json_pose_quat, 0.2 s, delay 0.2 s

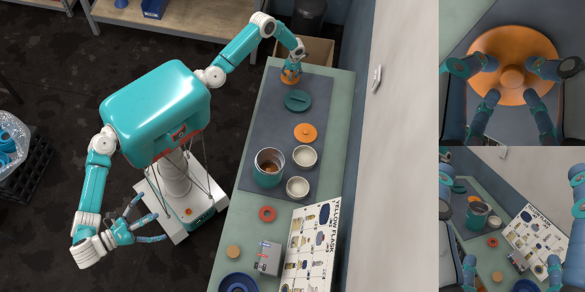R 484 -287 1338, 9 99 -10, 90 -12 -41, 126, tips 0 -73 123, 72 0 123, 0 72 123, -72 0 123. L 79 761 795, 1 -1 -100, 77 64 0, 40, tips 0 27 123, 26 0 123, 0 -27 123, -27 0 123. Base. Camera 930 -341 2495, -39 28 -88, 62 79 -2
{"right": {"position": [0.484, -0.287, 1.338], "rotation": [0.548, -0.641, -0.372, -0.388], "gripper": 0.126, "thumb": [0.000, -0.073, 0.123], "index": [0.072, 0.000, 0.123], "middle": [0.000, 0.072, 0.123], "ring": [-0.072, 0.000, 0.123]}, "left": {"position": [0.079, 0.761, 0.795], "rotation": [0.005, 0.424, 0.906, -0.002], "gripper": 0.040, "thumb": [0.000, 0.027, 0.123], "index": [0.026, 0.000, 0.123], "middle": [0.000, -0.027, 0.123], "ring": [-0.027, 0.000, 0.123]}, "base": [0.000, 0.000, 0.000]}

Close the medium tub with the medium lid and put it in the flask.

{"right": {"position": [0.484, -0.288, 1.338]}, "left": {"position": [0.079, 0.761, 0.791], "rotation": [0.005, 0.423, 0.906, -0.002], "index": [0.027, 0.000, 0.123]}}
